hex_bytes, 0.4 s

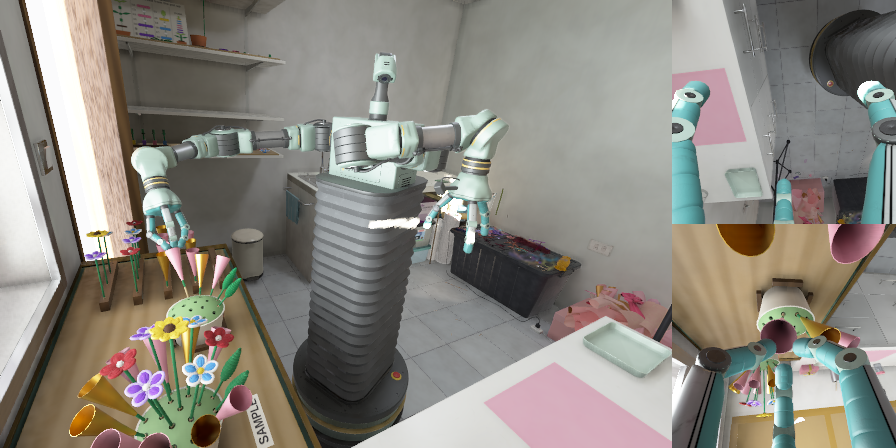R -407 379 758, 39 82 -42, 92 -36 16, 21, tips 0 -17 146, 16 9 147, -16 9 147. L 324 266 698, 0 100 0, -79 0 61, 142, tips 0 82 147, 71 -41 147, -71 -41 147. Base. Camera 591, 3 36 93, 100 -8 0

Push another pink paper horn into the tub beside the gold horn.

7F47FE8867DC8177FCE788008187FD7D27EC7F881B7F07F3800800800800800800000800800800800800800800800800800800800
